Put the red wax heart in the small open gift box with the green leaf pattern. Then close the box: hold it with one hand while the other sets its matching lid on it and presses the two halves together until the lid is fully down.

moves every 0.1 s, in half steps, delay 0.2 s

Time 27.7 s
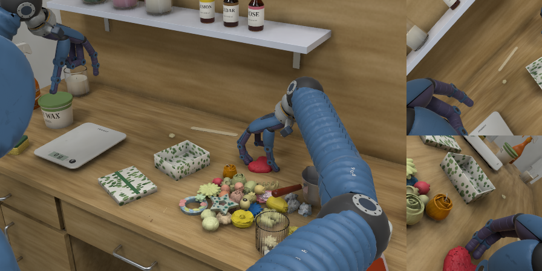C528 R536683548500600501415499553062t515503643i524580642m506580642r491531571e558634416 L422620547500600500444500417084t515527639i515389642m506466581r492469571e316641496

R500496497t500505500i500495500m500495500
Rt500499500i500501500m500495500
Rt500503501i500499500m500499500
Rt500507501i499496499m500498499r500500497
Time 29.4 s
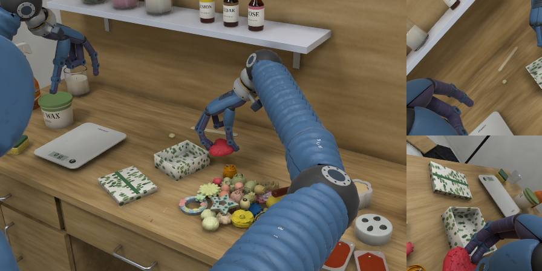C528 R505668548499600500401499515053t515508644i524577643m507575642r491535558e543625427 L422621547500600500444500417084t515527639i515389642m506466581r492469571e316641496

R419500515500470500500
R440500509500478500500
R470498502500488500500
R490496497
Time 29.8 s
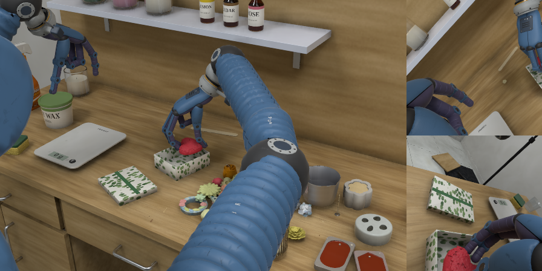C528 R487669552499600500400499492053t515508644i524577643m507575642r491536558e526619436 L422621547500600500444500417084t515527639i515389642m506466581r492469571e316641496

hold
L502496496
R499498496
R496516495
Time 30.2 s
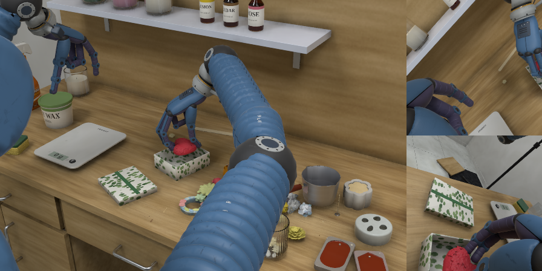C528 R486669552499600500400499490053t515508644i524577643m507575642r491536558e524619437 L422620547500600500444500417084t515527639i515389642m506466581r492469571e316641496

R496536495 L500496497
R496544495
R499540496
R501530494 L500494497
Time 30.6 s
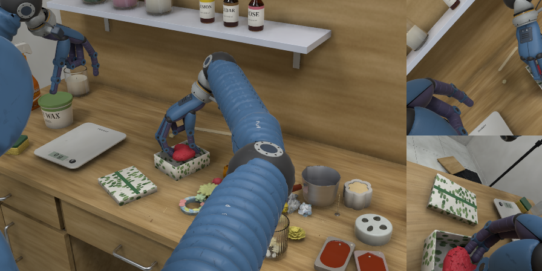C528 R485677552499600500400499490053t515508644i524577643m507575642r491536558e524623437 L422621547500600500444500417084t515527639i515389642m506466581r492469571e316641496

R501520494t501506501i499497499m500497499
R502510496t500502501i500499500m500499500
Rt500499500i500501500m500501500
hold
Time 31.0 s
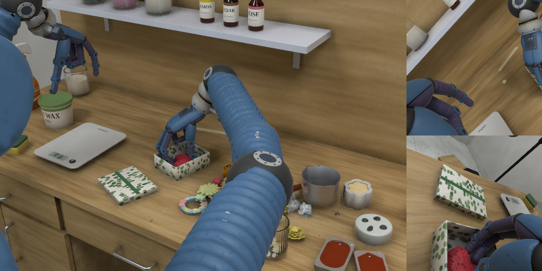C528 R485681552499600500400499490053t515508644i524577642m507575642r491536558e523626437 L422620547500600500444500417084t515527639i515389642m506466581r492469571e316641496

Rt500499500i500501500m500501500
Rt500499500i500501500m500501500
Rt500497499i500503500m500503500
Rt500496499i500503500m500503500
Rt500496499
Rt500496499
Rt500499500
hold
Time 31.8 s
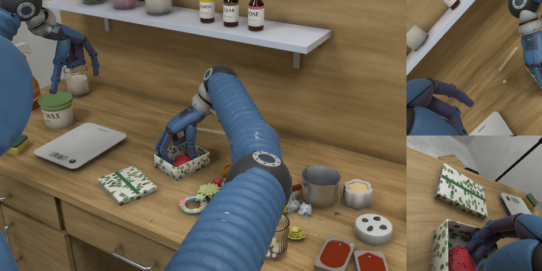C528 R485682552499600500400499490062t515503643i524581643m507580642r491536558e523626437 L422620547500600500444500417084t515527639i515389642m506466581r492469571e316641496

Ri500499500
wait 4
R498496494
hold
R499496496
hold
hold
R499472496e482482509
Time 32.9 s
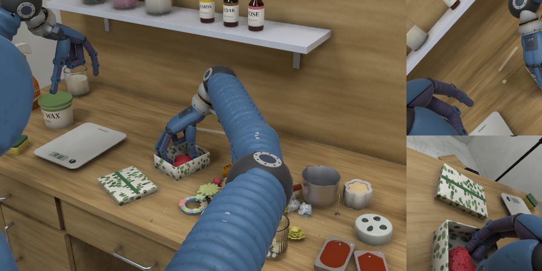C528 R485682552499600500400499490062t515503643i524581643m507580642r491536558e523626436 L422620547500600500444500417084t515527639i515389642m506466581r492469571e316641496

R499448496e484470509
R499434496r500498504e484468509
R493440490500496500500t500498500i500502500m500502500r500498506e482476509
R471456477497488500500t500495499i500505500m500505500r500498507e482480509
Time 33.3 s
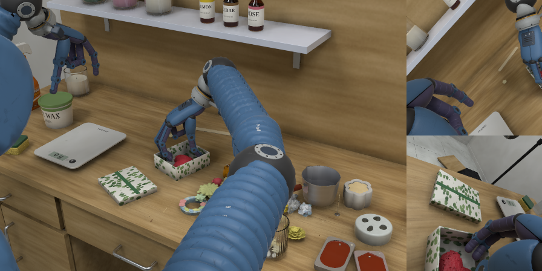C528 R485673552500600500400500490062t515503643i524581643m507580642r491535559e524621436 L422620547500600500444500417084t515527639i515389642m506466581r492469571e316641496

R446478463496478498500t500492499i500508500m500509500r500499507e479482508
R427492452494472499500t500490498i500510500m500510500r500498506e478490507
R420496445494468499500t500490502i500510500m500511500e471500511
R417502441493468498500t500490500i500510500m500511500r500499502e467510512
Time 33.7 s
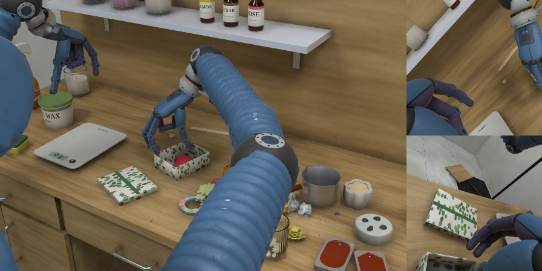C528 R475668545501600497403500476079t515495642i524589643m507589642r491532568e525616437 L422620547500600500444500417084t515527639i515389642m506466581r492469571e316641496

R417500444492468499500t500489499i500510500m500511500e458510514
R418502446492468499500t500488497i500510500m500510500e453512514
R425506448493470498500e453514514
R446520460494478499500e459520512
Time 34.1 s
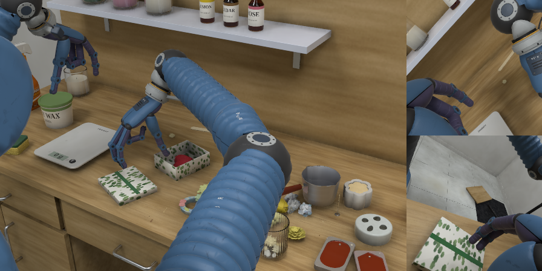C528 R455669532504600493413500451109t515480641i524604643m507604642r491531570e521617438 L422621547500600500444500417084t515527639i515389642m506466581r492469571e316641496

R471530477496488501500e468524506
R490522490498496501500
hold
hold
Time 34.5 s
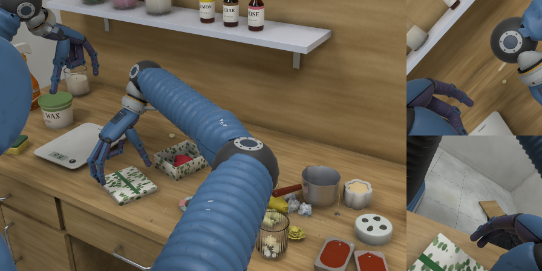C528 R449674528505599491417499444113t515477640i524605643m507606642r491531570e517621439 L422621547500600500444500417084t515527639i515389642m506466581r492469571e316641496

hold
R500510497
R502522496
R502524496
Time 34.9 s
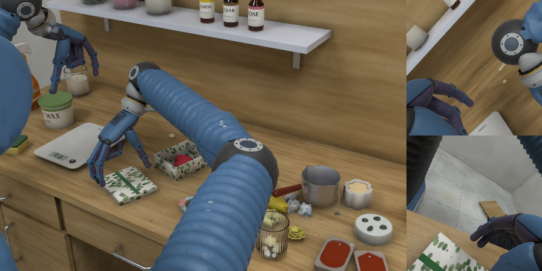C528 R449675528505599491417499444113t515477640i524605643m507606642r491531570e517621439 L422620547500600500444500417084t515527639i515389642m506466581r492469571e316641496

R502520496
R499518496
R499516496
R500510497
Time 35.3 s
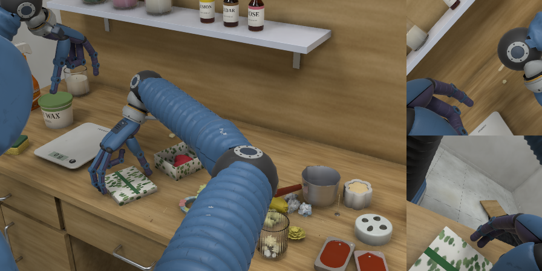C528 R449681527505599491417499444113t515477640i524605643m507606642r491531570e517625439 L422620547500600500444500417084t515527639i515389642m506466581r492469571e316641496

hold
hold
Rt500503501m499499500
Rt500507501i500497500m500495500
Ri500493500m500495500
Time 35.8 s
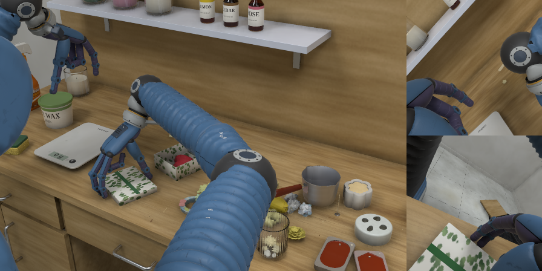C528 R449683527505599491417499444113t515478641i524605643m507606642r491531570e517626439 L422620547500600500444500417084t515527639i515389642m506466581r492469571e316641496

Rt500505500i500492500m500495500
Rt500503500i500497500m500495500
Rt500499500i500503500m500495500
Rt500503501i499499500m500499500
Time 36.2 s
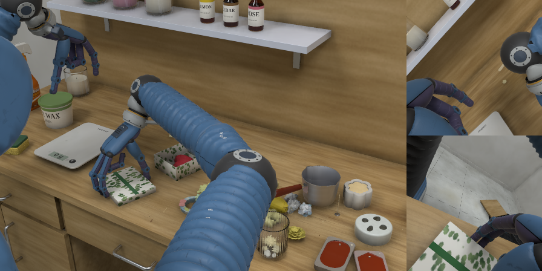C528 R449683527505599491417499444101t515484641i524600643m507601642r491531570e517626439 L422620547500600500444500417084t515527639i515389642m506466581r492469571e316641496

Rt500507502i499497500m500498500r500500496
R500492497t500509502 L502496496t500498501i500502500
R500474497t500507501m500497500r500500496e485486506 L505502494500494497500t500496502i500505500
R500452497i500497500r500501496e488474507 L510508490501488492500i500505501m501500498r500500499
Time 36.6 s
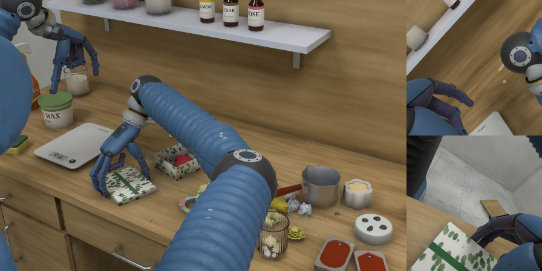C528 R449683527505599491417499444100t515485642i523600642m507601642r491532568e517626439 L422620547500600500444500417084t515527639i515389642m506466581r492469571e316641496

R502440496t500505501e489472508 L517514485502480486500t500499500i500501500m500500499r500499500
R503442498500502500500r500501497 L521520482501472482500t500498501i500501500r500499500
R511450505500512500500r500501497 L525524479500470480500t500499500r500500501
R521460512500522500500 L526528478500470480500
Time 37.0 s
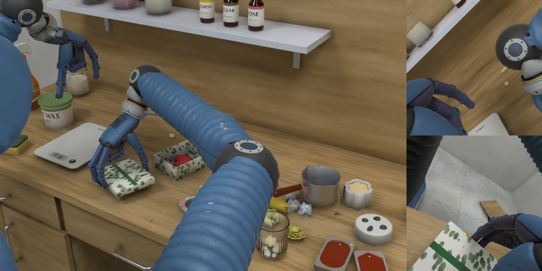C528 R449673527505599491417499444100t515486642i524600642m507601642r491532563e518620439 L425624545508600501454504411079t515524640i515393643m506466580r492468570e315644494

R530478518500530500500r500502498 L526528478501468482500
R534490520500534500500 L528526477503468480500
R534496520501536502500e518502494 L528526477502468479500r500500499
R533498521501536502500e520500490 L526528478500468480500
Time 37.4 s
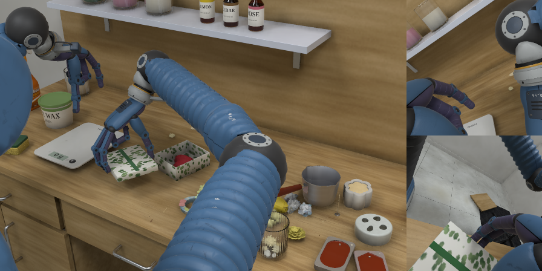C528 R454667531504599490409499460100t515485642i524600642m507601642r491534560e523618437 L431630541522597505478510403077t515523640i515394642m506466580r492469571e316651492

R533496521500536500500 L526526478501468482500
R534500520500536500500 L528528477503470480500t500501500
R535498521503536500500 L529528479502470479500
R534498520503536500500 L528528477500468480500t499500500
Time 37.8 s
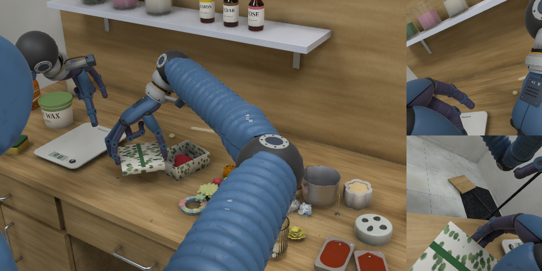C528 R461667536501599489401499486100t515485642i524600642m507601642r491535560e529618435 L438636538535593513503513401077t515523640i515394642m506466580r492469570e319660491

R534496520500536500500 L528528477501468482500
R533496521500536500500e514498492 L531530478503468480500
R533498521503536500500e518496491 L532534479502470479500
R534498520503536500500e518498491 L530536480502470479500
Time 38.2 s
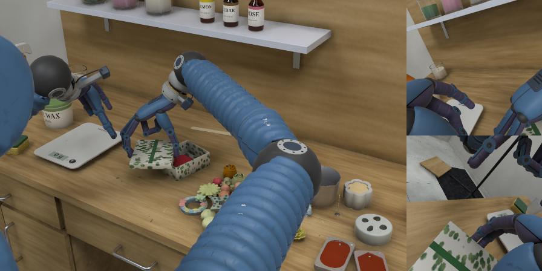C528 R468668541498599489401499513100t515485642i524600642m507601642r491535560e536618432 L444643534544586523529511405077t515522640i515394642m506466580r492469570e327670489

R534498520500536500500e516500488 L534540482503470478500t501500500
R535496521500536500500e513498491 L538546487503470478500
R533498521503536500500e514498495 L542556494505472476500
R534496520503536500500 L548564502508474474500e533564464
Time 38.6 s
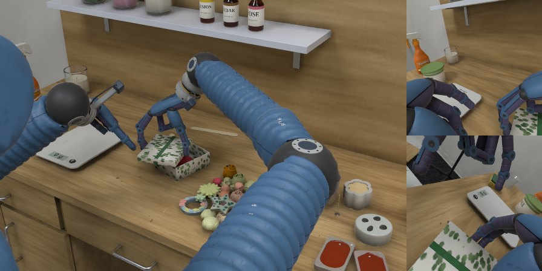C528 R475668546495599490408499540100t515485642i524600642m507601642r491535560e541616429 L452652531552578536551506414077t515523640i515394642m506466580r492469570e337683485

R534498520500536500500 L551578512512482476500e521560457
R533496521502534499500 L549578523515490479500e508554457
R527498517502530499500 L539570526513496483500e502542462
R523496511502524499500 L528552522509500488500e499528471
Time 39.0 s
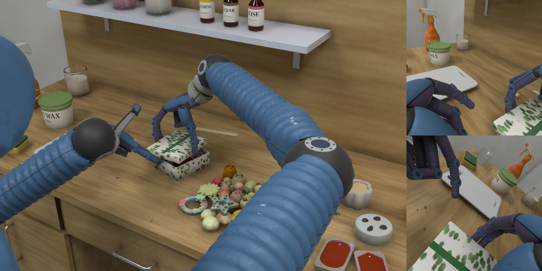C528 R482668552493599492422499563100t515485642i524600642m507601642r491535560e546613427 L463667534558565549564501424077t515522640i515394642m506466580r492469570e342695477

R515494507501518502500 L515526511505500494500e498514484
R511496505501512502500 L506506501503500498500
L502496499
hold
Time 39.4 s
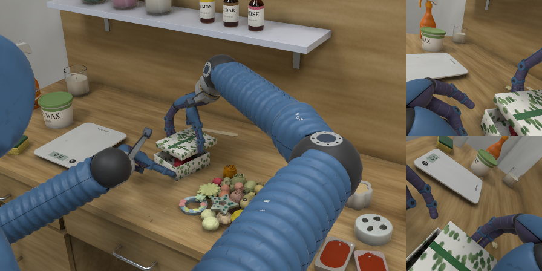C528 R487668555491599494434499575100t515485642i524600642m507601642r491535560e547611426 L468676538562558553565500424077t515522640i515394642m506466580r492469570e342699473

R500496497502500499500
hold
hold
hold
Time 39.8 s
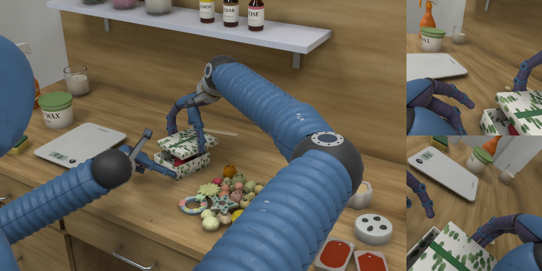C528 R487669555492599494435499576100t515485642i524600642m507601642r491535560e548611425 L468676538562558553565500424077t515522640i515394642m506466580r492469570e342699473

L499494496
L499492496
hold
Rt501504501
hold
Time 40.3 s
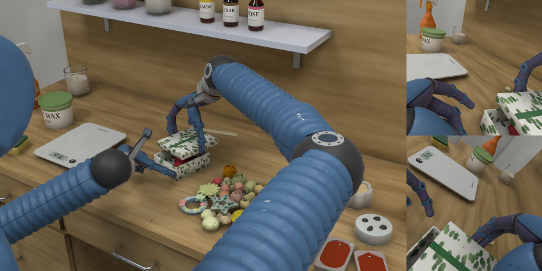C528 R487669555492599494435499576100t515485642i524600642m507601642r491535560e548611425 L468676538562558553565500424077t515522640i515394642m506466580r492469570e342699473

hold
L508506504
L515518511
L519522513
